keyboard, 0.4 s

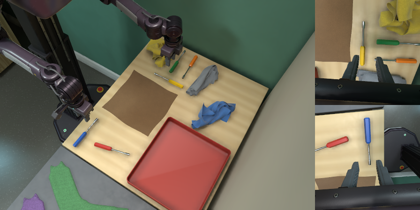R -280 1014 506, 0 100 0, -85 0 52, 35. L 80 1013 792, 0 100 0, 53 0 85, 34. Base. Camera 1957, 2 88 48, 100 -2 0

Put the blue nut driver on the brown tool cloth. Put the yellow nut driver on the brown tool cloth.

R> a3 f37 s1 x3 L> a5 f37 s7 x3
